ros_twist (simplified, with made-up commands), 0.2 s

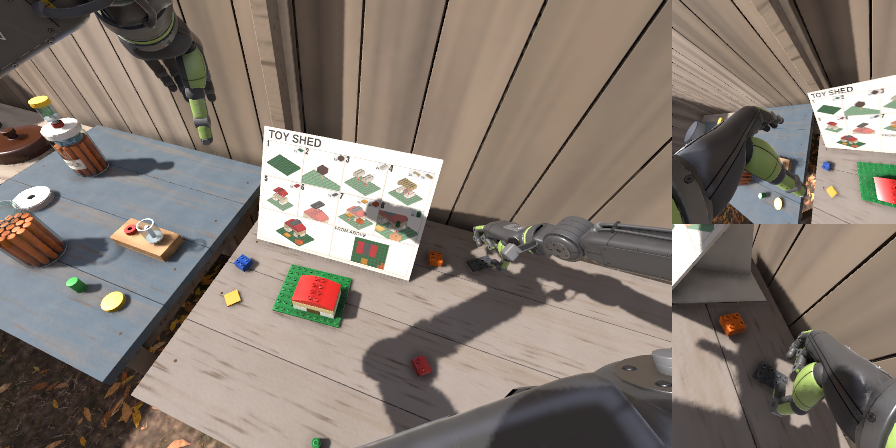R 398 -494 35, 0 1 -100, 100 4 0, 27, tips 16 18 106, 16 76 108, 6 43 74, -10 40 66, -21 39 60. L 528 55 431, 0 0 -100, -100 0 0, 96, tips 15 12 123, 21 -106 124, 4 -106 125, -13 -107 122, -28 -104 102. Base. Camera 97 -23 654, 62 -17 -77, -26 -96 0

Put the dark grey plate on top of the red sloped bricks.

right_twist: {linear: {x: -0.011, y: 0.001, z: -0.090}, angular: {x: 0.00, y: 0.00, z: 0.00}}
right_gripper: {position: 0.026}
right_thumb: {thumb_x: 0.000, thumb_y: 0.000, thumb_z: 0.000}
right_index: {index_x: 0.000, index_y: 0.000, index_z: 0.000}
right_middle: {middle_x: 0.000, middle_y: 0.000, middle_z: 0.000}
right_ring: {ring_x: 0.000, ring_y: 0.000, ring_z: 0.000}
right_little: {little_x: 0.000, little_y: 0.000, little_z: 0.000}
left_twist: {linear: {x: 0.000, y: 0.000, z: 0.000}, angular: {x: 0.00, y: 0.00, z: 0.00}}
left_gripper: {position: 0.096}
left_thumb: {thumb_x: 0.000, thumb_y: 0.000, thumb_z: 0.000}
left_index: {index_x: 0.000, index_y: 0.000, index_z: 0.000}
left_middle: {middle_x: 0.000, middle_y: 0.000, middle_z: 0.000}
left_ring: {ring_x: 0.000, ring_y: 0.000, ring_z: 0.000}
left_little: {little_x: 0.000, little_y: 0.000, little_z: 0.000}
cmd_vel: {linear: {x: 0.000, y: 0.000}, angular: {z: 0.00}}
